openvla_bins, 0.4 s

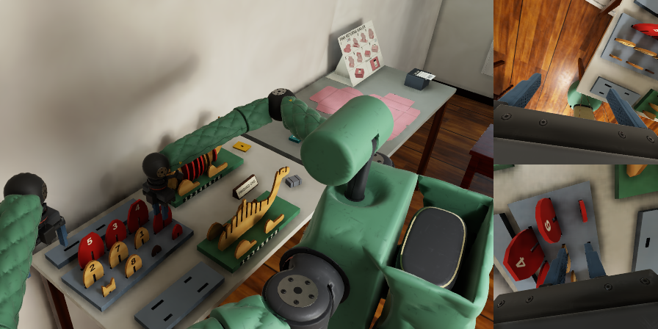R -301 173 1678, -3 81 59, 80 37 -47, 30. L -503 229 1193, -4 80 59, 47 -51 72, 110. Base. Camera 1296, 4 -80 -59

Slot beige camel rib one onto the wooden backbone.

85 147 131 127 127 127 69 128 128 128 128 128 128 255 128 128 128
